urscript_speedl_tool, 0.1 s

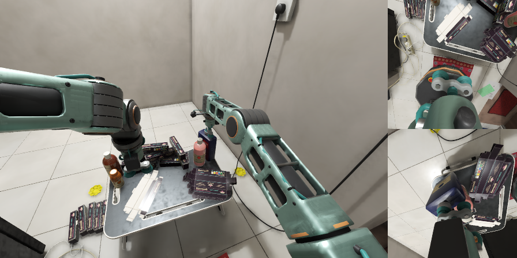R 83 527 665, 0 100 1, 24 1 -97, 0. L -160 370 290, 0 100 0, 95 0 30, 40. Camera 988, 0 60 80, 100 0 0

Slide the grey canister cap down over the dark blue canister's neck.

speedl(in_tool([-0.039, 0.001, 0.002, 0.00, -0.03, 1.79]), a=5) # right
rq_move(255) # right
speedl(in_tool([0.000, 0.000, 0.000, 0.00, 0.00, 0.00]), a=5) # left
rq_move(0) # left
